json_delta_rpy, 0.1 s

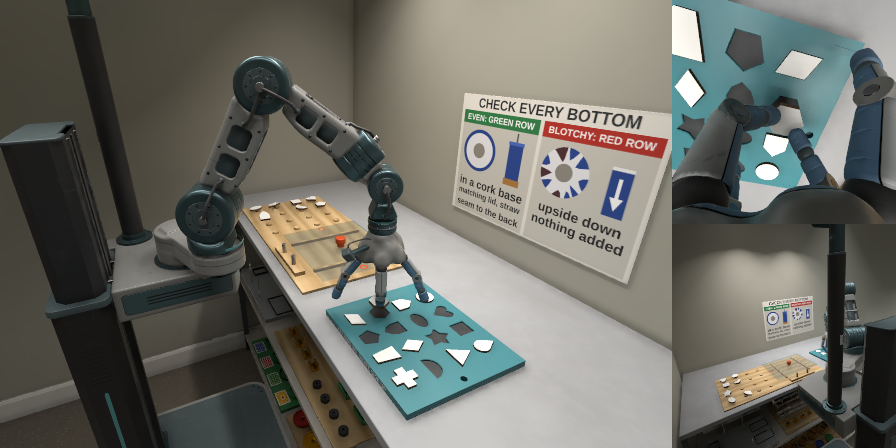R 427 -299 64, 0 0 -100, 51 86 0, 20, tips 0 -18 158, 98 0 156, 0 20 158, -97 0 156. Base. Camera 25 -924 558, 39 83 -40, 90 -43 -1

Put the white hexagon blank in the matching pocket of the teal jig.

{"arm": {"position": {"x": 0.5, "y": 1.1, "z": -1.1}, "grip": 0.03}}
